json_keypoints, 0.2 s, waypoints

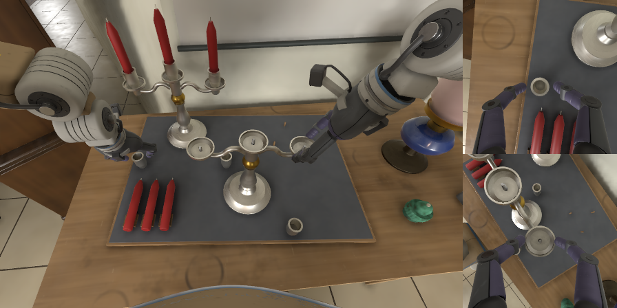R 352 -145 209, 20 31 -93, 83 -56 -1, 49, tips 0 -33 146, 0 33 146. L 438 248 60, 37 7 -93, 19 -98 0, 45, tips 0 31 146, 0 -31 146. Base. Head -1 54. Camera 100 -1 529, 59 -1 -81, -1 -100 0
{"right": {"points": [327.7, -182.0, 319.9, 323.9, -125.2, 208.8, 380.6, -164.0, 208.3], "thumb": [0.0, -32.8, 145.9], "index": [0.0, 32.6, 146.4]}, "left": {"points": [393.4, 238.8, 171.7, 443.8, 215.6, 60.4, 431.6, 279.7, 60.6], "thumb": [0.0, 31.1, 146.0], "index": [0.0, -30.7, 146.4]}, "base": [0.0, 0.0, 0.000], "head": [-0.012, 0.937]}

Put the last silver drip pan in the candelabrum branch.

{"right": {"points": [327.5, -182.0, 320.0, 329.8, -129.3, 208.9, 374.4, -159.8, 208.5], "thumb": [0.0, -23.2, 144.0], "index": [0.0, 19.7, 143.6]}, "left": {"points": [393.2, 238.8, 163.5, 443.1, 219.1, 52.3, 432.3, 275.9, 52.4], "thumb": [0.0, 26.3, 145.1], "index": [0.0, -24.4, 145.5]}}
